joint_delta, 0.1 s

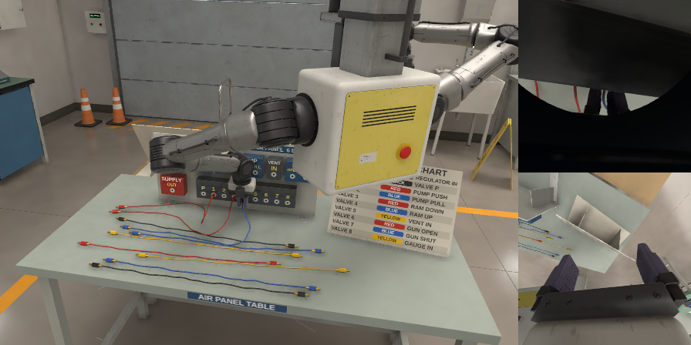R joints 8 114 8 127 119 -88 37, 324 -401 524, 0 0 -100, 0 -100 0, 94. L joints 61 37 -99 103 52 -62 42, 453 137 80, 16 -11 -98, -57 -82 0, 13. Torso joints 524. Base. Camera -764 653 828, 82 -39 -43, -42 -91 3

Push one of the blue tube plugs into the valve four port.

R498501501497499500498500 L501491507486497512496487 B500500500
